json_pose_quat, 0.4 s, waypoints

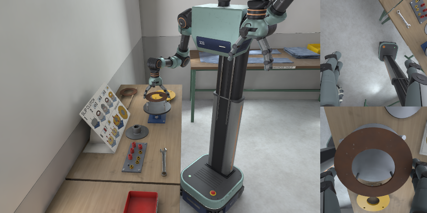R 313 -291 1011, 0 0 -100, 67 -74 0, 126, tips 0 -83 140, 12 81 142, -12 81 142. L 411 363 1426, 0 0 -100, 0 -100 0, 126, tips 0 75 145, 12 -74 147, -12 -74 147. Base. Camera 1160 732 1699, -56 -66 -50, -74 67 -4
{"right": {"position": [0.313, -0.291, 1.011], "rotation": [0.002, -0.933, -0.361, 0.001], "gripper": 0.126, "thumb": [0.000, -0.083, 0.140], "index": [0.012, 0.081, 0.142], "middle": [-0.012, 0.081, 0.142]}, "left": {"position": [0.411, 0.363, 1.426], "rotation": [0.001, 1.000, 0.000, 0.000], "gripper": 0.126, "thumb": [0.000, 0.075, 0.145], "index": [0.012, -0.074, 0.147], "middle": [-0.012, -0.074, 0.147]}, "base": [0.000, 0.000, 0.000]}

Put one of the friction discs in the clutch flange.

{"right": {"position": [0.312, -0.291, 1.010], "thumb": [0.000, -0.078, 0.143], "index": [0.012, 0.077, 0.144], "middle": [-0.012, 0.077, 0.144]}}
